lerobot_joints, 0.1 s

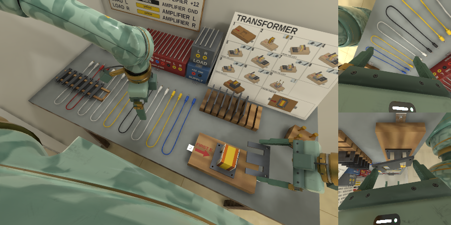R joints 63 71 -87 124 -89 46 98, 343 -169 118, 0 71 -70, -97 -17 -16, 95. L joints 113 52 -126 130 105 -78 30, 362 227 147, 0 0 -100, 92 38 0, 110. Torso joints 335. Base. Head 25 60. Camera 128 28 575, 46 22 -86, 43 -90 0
{"right_j1.pos": 63.0, "right_j2.pos": 71.0, "right_j3.pos": -86.9, "right_j4.pos": 123.6, "right_j5.pos": -89.2, "right_j6.pos": 45.6, "right_j7.pos": 97.6, "right_grip.pos": 87, "left_j1.pos": 113.0, "left_j2.pos": 52.2, "left_j3.pos": -126.2, "left_j4.pos": 129.6, "left_j5.pos": 104.6, "left_j6.pos": -77.5, "left_j7.pos": 30.2, "left_grip.pos": 100, "t1.pos": 335.4, "forward.pos": 0.0, "left.pos": 0.0, "turn_left.pos": 0.0, "pan.pos": 25.3, "tilt.pos": 59.5}

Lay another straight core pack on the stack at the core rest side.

{"right_j1.pos": 60.2, "right_j2.pos": 68.9, "right_j3.pos": -91.2, "right_j4.pos": 120.8, "right_j5.pos": -90.3, "right_j6.pos": 40.0, "right_j7.pos": 108.0, "right_grip.pos": 77, "left_j1.pos": 110.6, "left_j2.pos": 60.2, "left_j3.pos": -124.5, "left_j4.pos": 127.8, "left_j5.pos": 104.6, "left_j6.pos": -80.8, "left_j7.pos": 45.8, "left_grip.pos": 100, "t1.pos": 337.3, "forward.pos": 0.0, "left.pos": 0.1, "turn_left.pos": 0.0, "pan.pos": 25.4, "tilt.pos": 59.4}
